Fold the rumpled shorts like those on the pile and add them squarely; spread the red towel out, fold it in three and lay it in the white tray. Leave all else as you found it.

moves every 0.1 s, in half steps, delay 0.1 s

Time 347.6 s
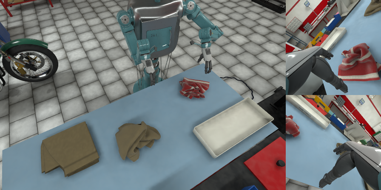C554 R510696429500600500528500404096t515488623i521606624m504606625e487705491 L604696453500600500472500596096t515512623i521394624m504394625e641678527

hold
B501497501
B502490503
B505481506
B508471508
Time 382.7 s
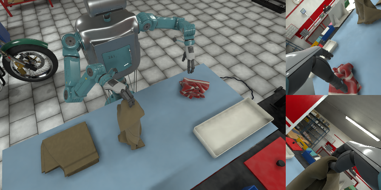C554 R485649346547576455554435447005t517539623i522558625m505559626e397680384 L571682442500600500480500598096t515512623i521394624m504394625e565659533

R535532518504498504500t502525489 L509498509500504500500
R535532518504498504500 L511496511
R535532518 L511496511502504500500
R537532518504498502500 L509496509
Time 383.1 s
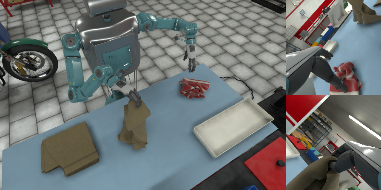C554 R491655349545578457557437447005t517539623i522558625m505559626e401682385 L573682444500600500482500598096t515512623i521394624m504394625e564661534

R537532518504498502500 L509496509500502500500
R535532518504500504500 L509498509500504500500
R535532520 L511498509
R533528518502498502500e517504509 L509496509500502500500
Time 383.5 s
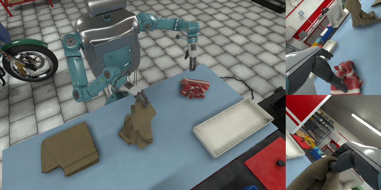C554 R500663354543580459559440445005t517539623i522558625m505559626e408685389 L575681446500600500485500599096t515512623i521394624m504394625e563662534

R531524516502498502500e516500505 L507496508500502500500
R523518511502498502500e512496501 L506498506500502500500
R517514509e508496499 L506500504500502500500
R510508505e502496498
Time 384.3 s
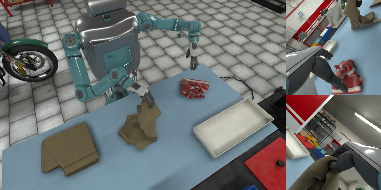C554 R506668357542582461560442445005t517539623i522558625m505559626e410685390 L577680447500600500487500599096t515512623i521394624m504394625e563662535

hold
hold
hold
hold
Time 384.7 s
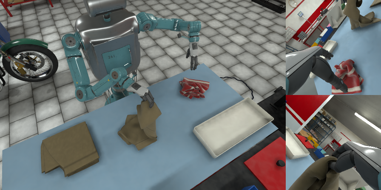C554 R506668357542582461560442445005t517539623i522558625m505559626e410685390 L577680447500600500487500599096t515512623i521394624m504394625e563662535

hold
hold
hold
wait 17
R508504506502498502500e502494496 L504498504
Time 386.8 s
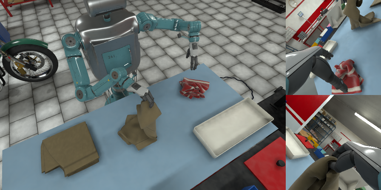C554 R506668357542582461560442445005t517539623i522558625m505559626e410685390 L577680447500600500487500599096t515512623i521394624m504394625e563662535

R517508515504494504500e505486490 L508498506
R527512522504492504500e507482488 L511498509
R530514526504490504500e512486493 L513496511
R536518532506486506500 L517494513
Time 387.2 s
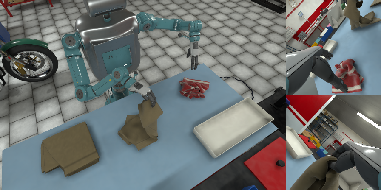C554 R509670359542583464563445446005t517539623i522558625m505559626e411682388 L578680448500600500487500599096t515512623i521394624m504394625e562663535

R538520538505486508500 L519496515
R540522541505486508500 L519496515
R538524540505486508500 L517496515
R536522540506484506500 L519494515500500498500
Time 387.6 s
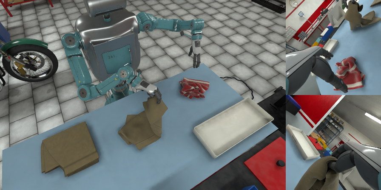C554 R517674367540587471571451450005t517538623i523557625m505558626e416681389 L582679451499600500487500599096t515512623i521394624m504394625e562664535

R534522540506484506500 L519496515
R533522542506486506500 L517496515
R531522542505486508500 L517496515
R529522542505484508500 L517496513
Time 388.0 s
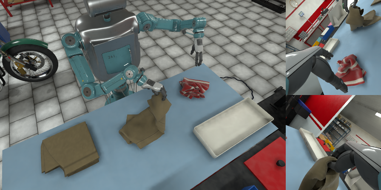C554 R524679376538590479579456457004t517538624i523557625m505558626e422681391 L586678455500600500487500599096t515512623i521394624m504394625e561665536

R529522544503482508500 L517494513
R527524546503482508500 L517494513
R527524548503482508500 L517496515
R525524548503484508500e518488503 L517496515
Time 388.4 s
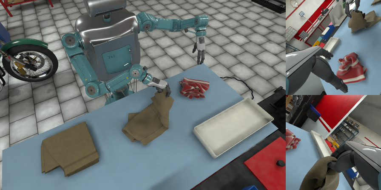C554 R530685386534593486586463466004t517538624i523557625m505558626e427680393 L590677457500600500487500599096t515512623i521394624m504394625e561665536

R523524550502484506500e515476491 L517496513
R521524549502482506500e511466483 L517496513
R519524549503482508500e515462483 L517494513
R517522545503484508500e517464487 L515496513
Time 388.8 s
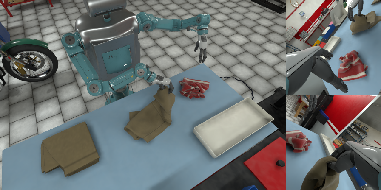C554 R535690397530595491592468476004t517538624i523557625m505558625e430675392 L593676460500600500487500599096t515512623i521394624m504394625e561665536

R513520543504486506500e517470491 L513496511
R510516535504488504500e514478497 L509498509
R508510527502492504500e512484499 L508498506
R505506514
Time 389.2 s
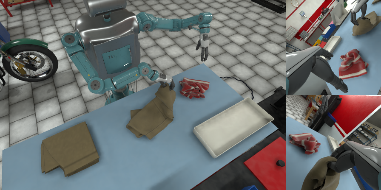C554 R538695406526597496596474486004t517538624i523557625m505558625e434668391 L596675463500600500487500599096t515512623i521394624m504394625e561664536

hold
R498498500502498500500
hold
R500498500500500500500
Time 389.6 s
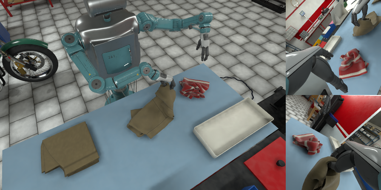C554 R538696407525597497596475487004t517538624i523557625m505558625e434668391 L597675463500600500487500599096t515512623i521394624m504394625e561664536

hold
hold
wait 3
R500500502
R501506510500498502500
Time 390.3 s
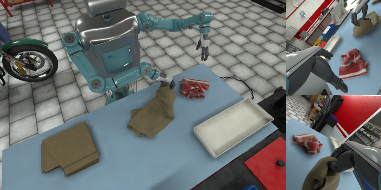C554 R538695407525597497596475487004t517538624i523557625m505558625e434668391 L597675463500600500487500599096t515512623i521394624m504394625e561664536

R505514518500494504500e510488501
R506524528500492506500e514480501
R508528537501492508500e518478503
R505536542501490510500e521490511 L500500500
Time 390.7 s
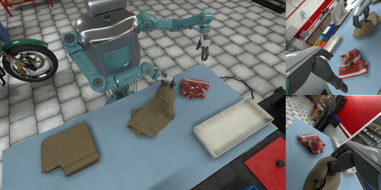C554 R539700413521598498597479492004t517538624i523557625m505558625e437665391 L597675463500600500487500599096t515512623i521394624m504394625e561664536

R503540544501488510500e521502517
R499542546501488512500
R497542546499488512500
R493540546499486512500
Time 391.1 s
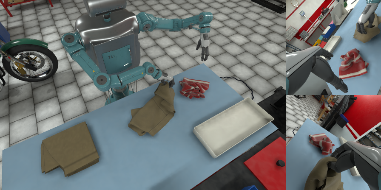C554 R539709423513599500599487500004t517538624i523557625m505558625e441666395 L597675463500600500487500599096t515512623i521394624m504394625e561664536

R491542544499486514500
R491540540499488514500
R492536538501488512500
R492528530501490510500
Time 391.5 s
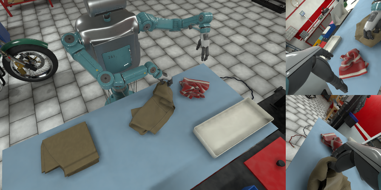C554 R537717430504600500600496509004t517538624i523557625m505557625e444668399 L597675463500600500487500599096t515512623i521394624m504394625e561664536

R493520520499492508500
R495512510
R498504504
hold
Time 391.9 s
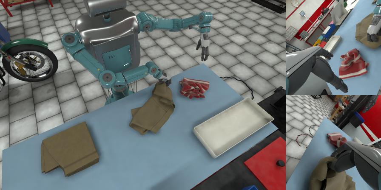C554 R536720434500600500599500513004t517538624i523557625m505557625e445669401 L597675463500600500487500599096t515512623i521394624m504394625e561664536

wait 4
Ri497484493
R500498500t500514494i498494497m499499498
R500496500t498490501i499513501m499513501
Rt498473501i500520501m500526501
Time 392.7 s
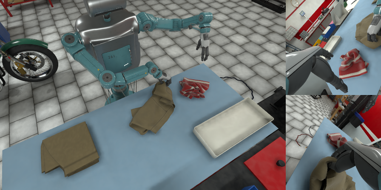C554 R536720434500600500599500513008t516538623i521560625m504561625e445669401 L597675463500600500487500599096t515512623i521394624m504394625e561664536

R500496500t499469500i500526500m500524500
Rt499475500
R500498500t500490499i500509499
R500498500t500498500i500502500m500502500
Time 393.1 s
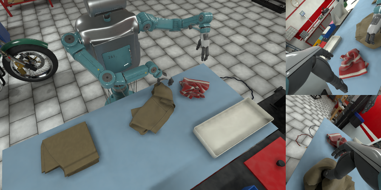C554 R536719434500600500599500513062t515508624i521585625m504584625e445669401 L597675463500600500487500599096t515512623i521394624m504394625e561664536

R500496500
R500496500t500501500
R500496500
hold
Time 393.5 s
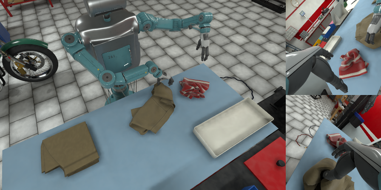C554 R536719434500600500599500513061t515509624i521585625m504585625e445668401 L597675463500600500487500599096t515512623i521394624m504394625e561664536

R500498500
R500496500
hold
R500498500
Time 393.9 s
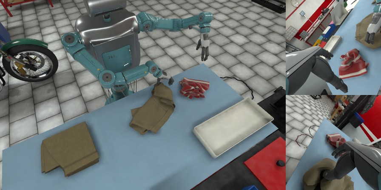C554 R536718434500600500599500513061t515509624i521585625m504585625e445668401 L597675463500600500487500599096t515512623i521394624m504394625e561664536

R500498500
hold
hold
hold
R496480498500502500500
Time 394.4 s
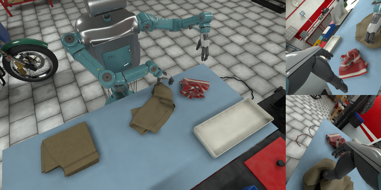C554 R536718434500600500599500513061t515509624i521585625m504585625e446668401 L597675463500600500487500599096t515512623i521394624m504394625e561664536

R492458494500506500500
R489436487502508500500e496462474
R485426483502508500500e494440464
R477428477500510500500e488442461
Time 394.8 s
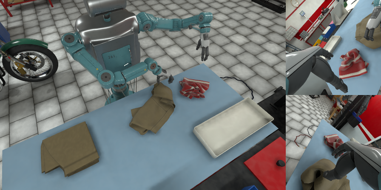C554 R534710433500600500600500510061t515509624i521585625m504585625e445664398 L597675463500600500487500599096t515512623i521394624m504394625e561664536

R472440470500512500500e480448461
R464456462500516500500e471454458
R457470451500522500500e462468460
R450478443500524502500
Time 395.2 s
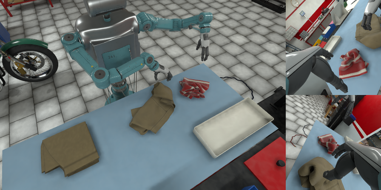C554 R527696425501600500600499499061t515509624i521585625m504585625e438651387 L597675463500600500487500599096t515512623i521394624m504394625e561664536

R444480432500524500500
R439484424500524500500
R435486420502524502500
R435488418500522502500
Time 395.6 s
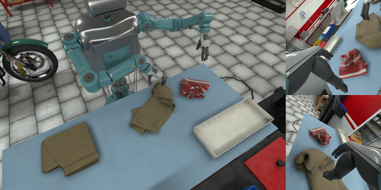C554 R517693413501600500599499483061t515509624i521585625m504585625e429650380 L597675463500600500487500599096t515512623i521394624m504394625e561664536

R435492418500522502500
R439494418500524500500
R443498418500524500500
R449502421500522500500
